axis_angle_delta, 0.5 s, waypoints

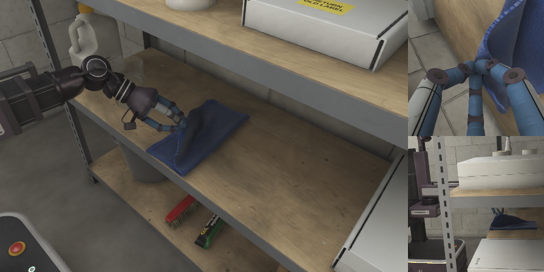R 665 -226 632, 48 -69 -55, 26 71 -66, 2, tips 0 -7 148, 7 3 147, -10 5 148. Camera 223 -709 1176, 55 50 -67, 67 -74 1

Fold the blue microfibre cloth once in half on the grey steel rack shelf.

position: 3.0 -6.5 1.8; rotation: 0.21 -0.87 0.44 13.1; gripper: 0.0; thumb: 0.0 1.1 -0.6; index: -1.3 -0.6 -0.8; middle: 1.6 -0.8 -0.9
